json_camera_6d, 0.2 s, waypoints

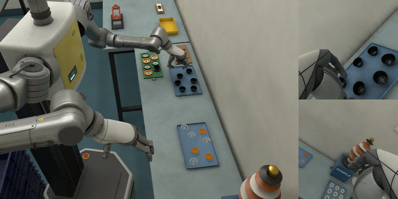R -63 148 812, 8 70 71, 100 -7 -4, 104, tips 9 -10 133, 25 112 135, 7 113 135, -11 113 131. L 165 -179 1650, 6 71 70, -99 -7 15, 28, tips 15 -20 122, 16 -82 123, 7 -47 80, -11 -44 71. Base. Camera 1920, -3 -70 -71
{"right": {"position": [-0.063, 0.148, 0.812], "rotation": [-0.019, -0.708, 0.706, 0.997, -0.070, -0.044], "gripper": 0.104, "thumb": [0.009, -0.010, 0.133], "index": [0.025, 0.112, 0.135], "middle": [0.007, 0.113, 0.135], "ring": [-0.011, 0.113, 0.131]}, "left": {"position": [0.165, -0.179, 1.650], "rotation": [-0.153, 0.704, -0.693, -0.986, -0.065, 0.151], "gripper": 0.028, "thumb": [0.015, -0.020, 0.122], "index": [0.016, -0.082, 0.123], "middle": [0.007, -0.047, 0.080], "ring": [-0.011, -0.044, 0.071]}, "base": [0.000, 0.000, 0.000]}

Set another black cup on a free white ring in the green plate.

{"right": {"position": [-0.063, 0.148, 0.812], "rotation": [-0.019, -0.708, 0.706, 0.997, -0.071, -0.044], "gripper": 0.104, "thumb": [0.009, -0.010, 0.133], "index": [0.025, 0.112, 0.135], "middle": [0.007, 0.113, 0.135], "ring": [-0.011, 0.113, 0.131]}, "left": {"position": [0.177, -0.161, 1.658], "rotation": [-0.172, 0.706, -0.687, -0.983, -0.075, 0.169], "gripper": 0.029, "thumb": [0.014, -0.020, 0.122], "index": [0.016, -0.082, 0.123], "middle": [0.007, -0.047, 0.080], "ring": [-0.011, -0.044, 0.071]}, "base": [0.000, 0.000, 0.000]}
